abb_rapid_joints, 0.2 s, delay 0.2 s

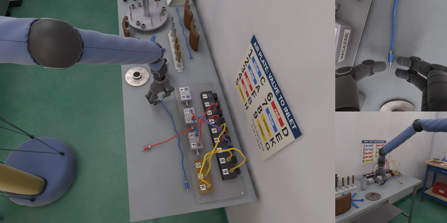R joints 19 92 -66 73 -44 15 -50, 356 -995 30, 1 2 -100, -61 79 1, 19, tips 0 -22 158, 15 20 160, -15 20 160. Torso joints 901. Base. Camera -252 -1130 1041, 46 7 -88, 13 -99 -1
MoveAbsJ [19.2,92.3,-66.4,73.3,-43.8,14.9,-49.8], vmax, fine, tool0;
g_MoveTo 19.2;
Set_thumb [0.0,-21.5,158.4];
Set_index [15.2,20.4,160.0];
Set_middle [-15.2,20.0,159.8];
Set_torso [900.6];
Set_base [0.0,0.0,0.0];

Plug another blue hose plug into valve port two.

MoveAbsJ [17.5,91.3,-67.9,70.6,-40.8,16.4,-49.7], vmax, fine, tool0;
Set_thumb [0.0,-21.8,158.5];
Set_index [15.2,20.7,160.2];
Set_middle [-15.2,20.3,159.9];
